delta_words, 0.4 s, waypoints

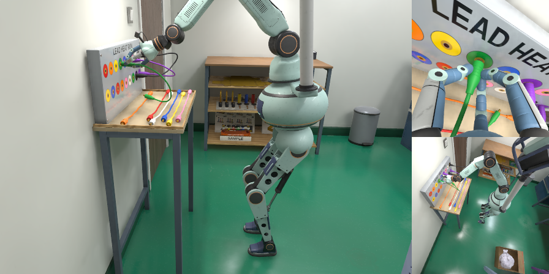R -352 203 1463, -87 50 4, 6 4 100, 12, tips 0 -23 146, 4 6 144, -9 8 144. Base. Camera 1245, 1 36 93, 100 -1 0

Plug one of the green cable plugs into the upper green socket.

R left 16 down 3 away 1 open 1t500528485i480479479m522482481 B500500500
